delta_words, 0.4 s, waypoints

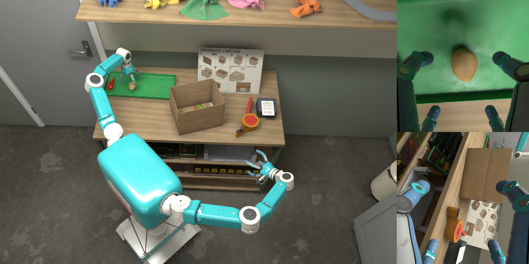R 296 1476 754, -63 37 68, 33 -67 67, 110, tips 0 -62 123, 62 0 123, 0 62 123, -62 0 124. L -456 1543 1415, 0 100 0, 81 0 59, 100, tips 0 57 123, 56 0 123, 0 -56 123, -56 0 123. Base. Camera 1642, 0 84 54, 100 0 0

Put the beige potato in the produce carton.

R right 0 open 1t500500500i500500500m500500500r500500500 L right 2 down 31 away 1 ccw 5 close 12t500493500i495500500m500505500r504500500 B500500500
